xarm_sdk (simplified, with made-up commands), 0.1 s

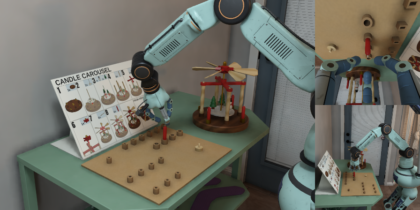R 523 29 934, -3 -47 -88, 84 -48 23, 32, tips 0 -24 146, 20 12 146, -21 12 146. Base. Camera -200 1002 1436, 58 -74 -35, -79 -62 2
arm.set_servo_cartesian([523.5, 29.1, 934.2, 165.2, 24.2, 54.0])
arm.set_gripper_position(190)
arm.move_thumb(0.0, -24.2, 146.4)
arm.move_index(20.4, 11.9, 146.4)
arm.move_middle(-20.6, 12.0, 146.1)
base.move(0.0, 0.0, 0.0)

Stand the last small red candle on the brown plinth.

arm.set_servo_cartesian([526.9, 33.7, 917.1, 165.5, 23.2, 51.6])
arm.set_gripper_position(192)
arm.move_thumb(0.0, -24.0, 146.3)
arm.move_index(20.2, 12.1, 146.2)
arm.move_middle(-20.5, 12.0, 146.2)
base.move(0.0, -0.1, 0.0)
